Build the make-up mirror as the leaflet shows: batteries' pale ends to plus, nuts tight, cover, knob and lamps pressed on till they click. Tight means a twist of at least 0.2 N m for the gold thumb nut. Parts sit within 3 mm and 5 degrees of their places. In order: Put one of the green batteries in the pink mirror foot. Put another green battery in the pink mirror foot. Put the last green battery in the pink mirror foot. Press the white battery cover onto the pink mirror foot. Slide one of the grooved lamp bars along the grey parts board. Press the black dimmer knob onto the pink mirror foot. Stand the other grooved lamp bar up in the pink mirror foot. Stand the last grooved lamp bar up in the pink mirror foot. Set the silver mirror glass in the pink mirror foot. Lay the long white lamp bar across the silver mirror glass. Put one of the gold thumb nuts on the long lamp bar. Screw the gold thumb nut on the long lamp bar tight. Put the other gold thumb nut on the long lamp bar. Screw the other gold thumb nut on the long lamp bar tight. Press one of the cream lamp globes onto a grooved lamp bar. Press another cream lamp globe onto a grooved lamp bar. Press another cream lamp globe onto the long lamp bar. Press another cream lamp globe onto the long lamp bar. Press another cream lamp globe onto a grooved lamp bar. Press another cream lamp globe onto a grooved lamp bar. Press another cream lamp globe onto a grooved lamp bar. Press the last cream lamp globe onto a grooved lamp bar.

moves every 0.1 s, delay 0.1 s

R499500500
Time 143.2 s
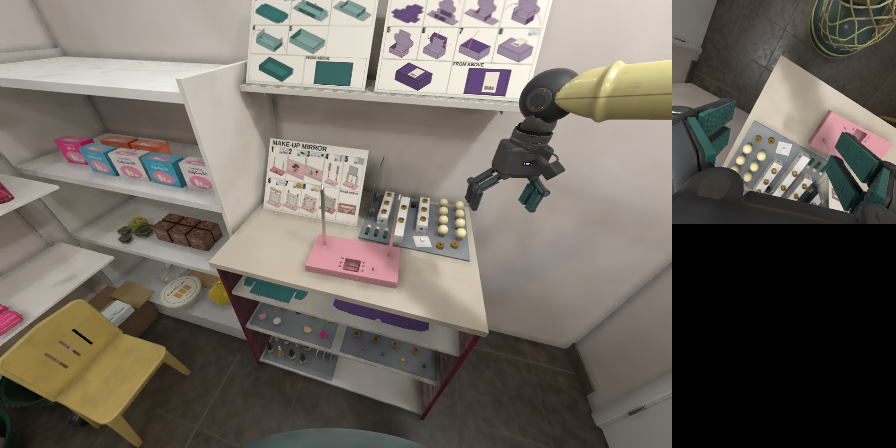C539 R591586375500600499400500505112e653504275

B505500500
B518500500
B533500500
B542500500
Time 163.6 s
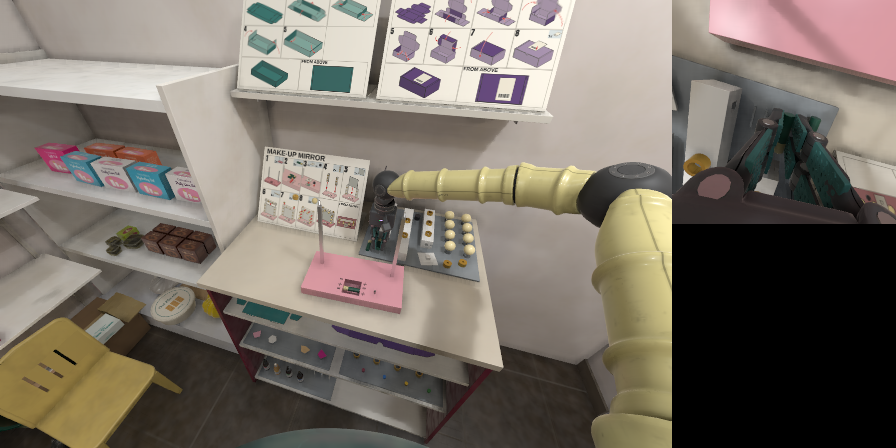C539 R536656421499600500405500530013e619560344

R496490494500518499500
R494491492499518500500
R492490488499518500500
R489491484500519499500
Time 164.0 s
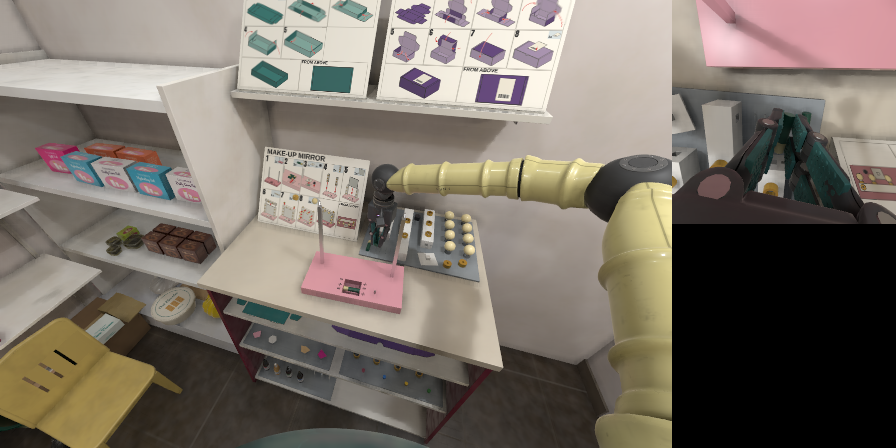C539 R534651419500600499415500553013e619556343

R485490478500519499500
R481489472500519500500
R478492466500519500500
R477495462500519500500
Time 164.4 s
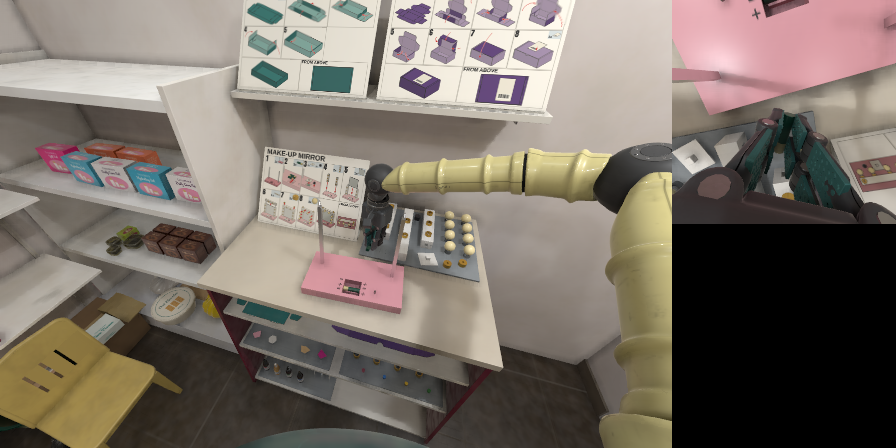C539 R528647409501600499434501575013e619551342

R479498464499519500500
R483501467499519500500
R486503470500519501500
R487504473500519501500
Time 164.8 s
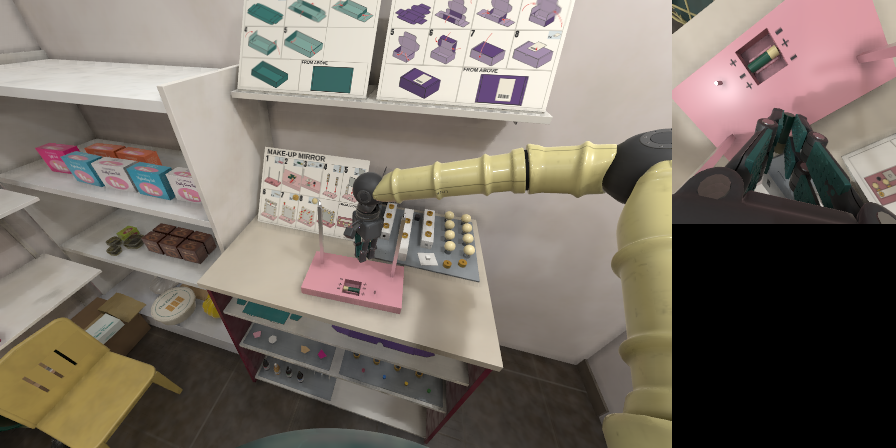C539 R520645396501600499455501589013e618545342

R488505475500519501500
R489506477500519500500
R490505478500519500500
R490505479500519500500
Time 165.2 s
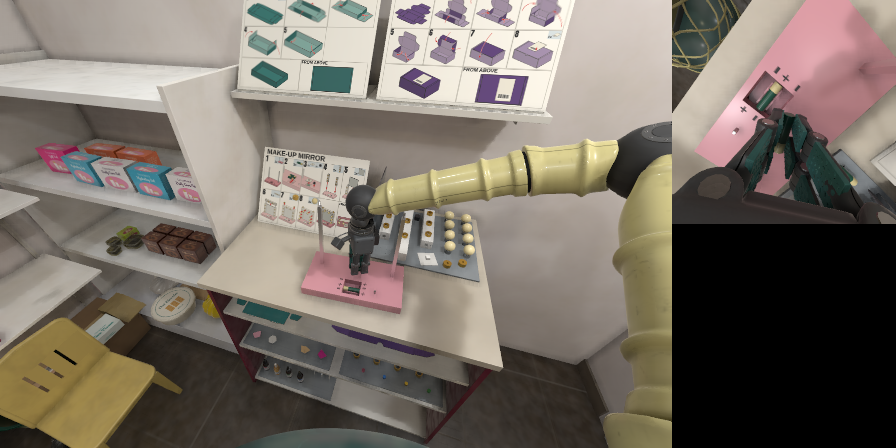C539 R514648383500600500486500599013e616543341

R490506479500518501500
R491506480500517501500
R493504484500515500500
R495503489499511500500
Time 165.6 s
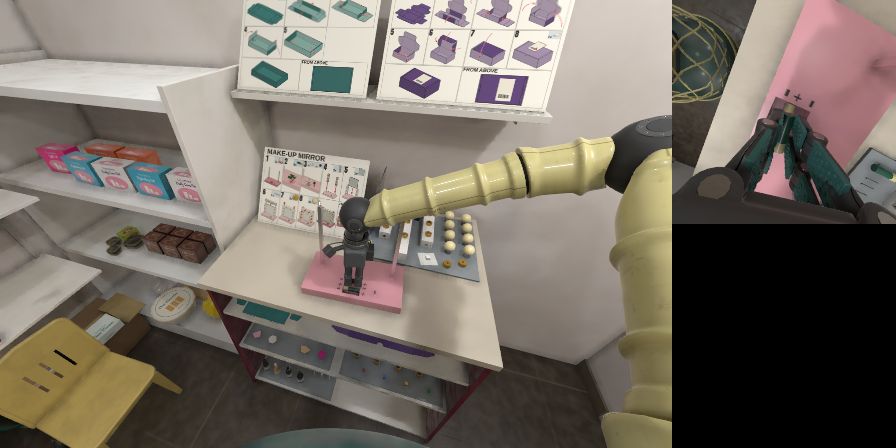C539 R510651374500600500514500599013e614541342

R497501495
hold
hold
R501506499
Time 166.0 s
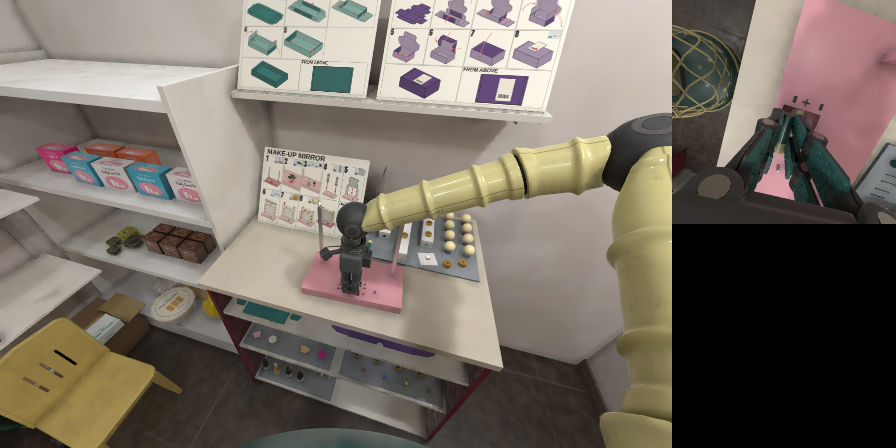C539 R509651371500600499523501597013e613541343

R502512499501501500500
R502513499e501510502
R501510499500500500500
R500506499
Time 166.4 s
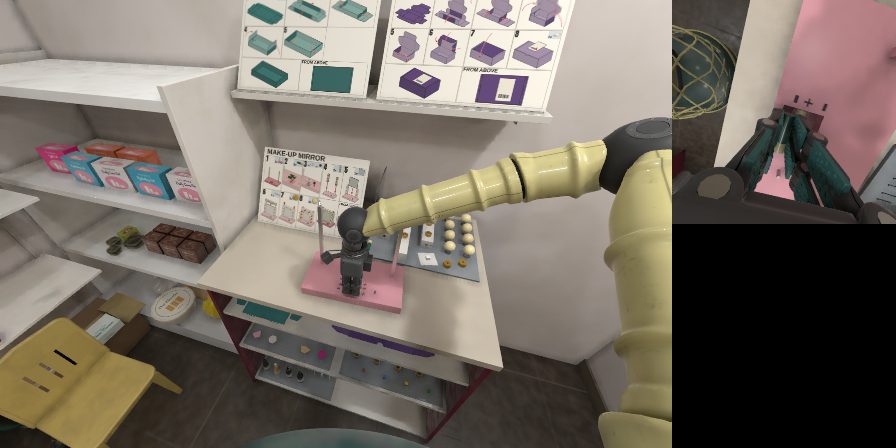C539 R510655370500600500524500597013e613543343

hold
hold
R500502500500500501510
R500502500500500501507
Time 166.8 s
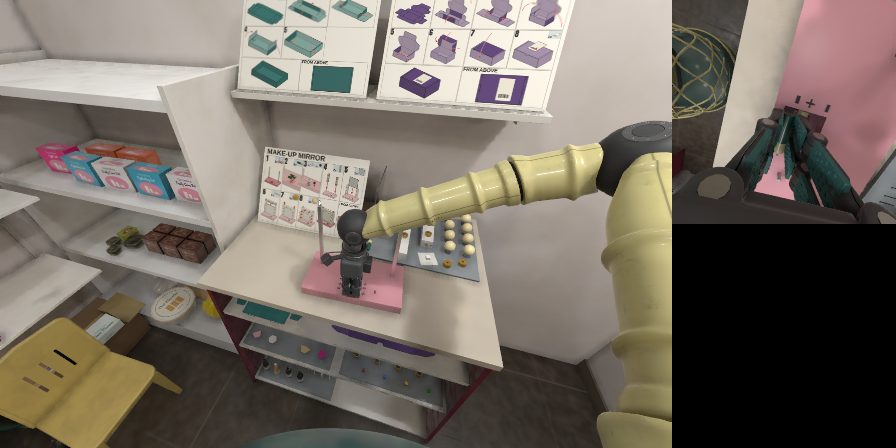C539 R510656370500600500524500597013e613544344

hold
hold
R499500500
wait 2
R500490500500499500500
